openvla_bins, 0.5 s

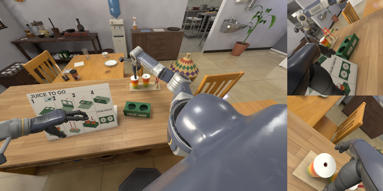R -73 -181 800, 0 70 71, -17 -70 69, 96, tips 15 -12 123, 24 106 124, 6 107 125, -10 40 66, -21 39 60. L -313 141 436, 26 49 83, -72 68 -17, 96, tips 15 12 123, 23 -105 124, 6 -106 126, -10 -40 66, -22 -39 59. Base. Head -43 46. Camera 625, 0 -69 -72

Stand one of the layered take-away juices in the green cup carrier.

124 124 137 129 130 130 255 128 128 128 128 128 128 128 128 128 128 128 128 128 128 128 128 128 128 128 128 128 255 128 128 128 128 128 128 128 128 128 128 128 128 128 128 128 128 128 128 128 128
